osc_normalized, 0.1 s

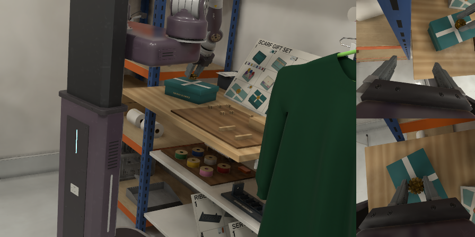R 465 130 105, 8 48 -87, 99 -17 0, 40. L 358 353 160, 46 -21 -86, -42 -91 0, 94. Base. Camera -1110 -1280 568, 70 65 -30, 70 -71 10

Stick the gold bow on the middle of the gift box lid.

[-0.001, 0.002, -0.031, 0.000, 0.000, 0.000, 0.23, 0.000, 0.000, 0.000, 0.000, 0.000, 0.000, -1.00, 0.000, 0.000, 0.000]
